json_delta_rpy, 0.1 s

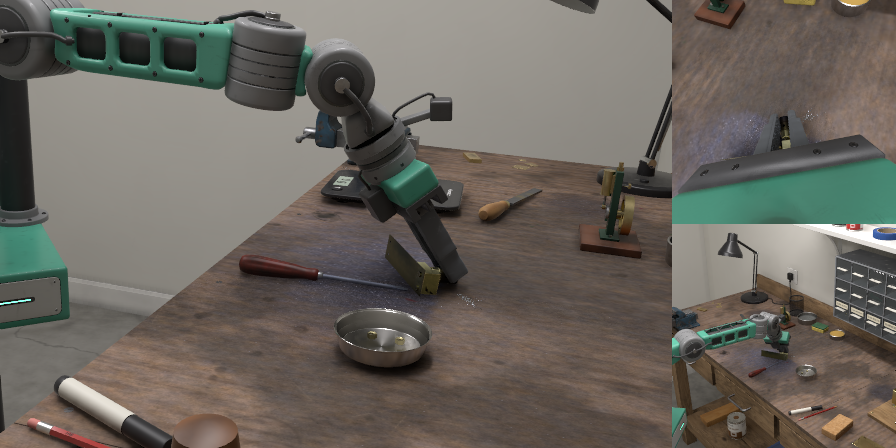R 548 550 24, 17 54 -83, 98 -20 8, 16. Camera 1207 6 338, -82 48 -31, 49 87 6

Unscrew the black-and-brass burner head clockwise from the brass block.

{"arm": {"position": {"x": -0.8, "y": -0.2, "z": -0.1}, "rotation": {"roll": -1.0, "pitch": -3.1, "yaw": 0.5}, "grip": 0.00}}
